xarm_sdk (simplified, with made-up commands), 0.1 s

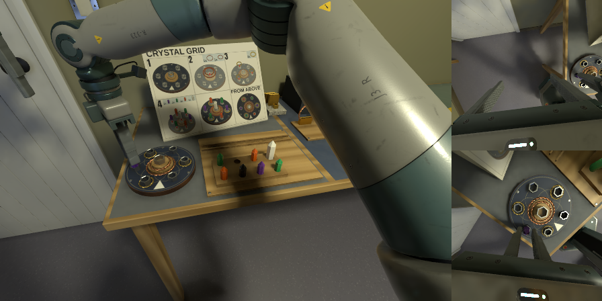R 558 146 55, 0 0 -100, -87 -50 0, 27. L 639 405 214, 0 0 -100, 0 -100 0, 128. Base. Head -12 38. Camera 140 -16 369, 77 -17 -62, -21 -98 0
right.set_servo_cartesian([558.5, 145.6, 54.8, -180.0, -0.2, -60.2])
right.set_gripper_position(179)
left.set_servo_cartesian([639.4, 404.8, 213.7, 179.9, 0.2, 0.0])
left.set_gripper_position(850)
base.move(0.0, 0.0, 0.0)
head.move(-12.3, 37.9)

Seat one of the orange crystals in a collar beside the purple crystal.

right.set_servo_cartesian([553.2, 131.7, 99.8, -180.1, -0.2, -59.2])
left.set_servo_cartesian([639.2, 404.6, 213.9, 179.9, 0.1, 0.0])
base.move(-0.1, -0.2, 0.0)
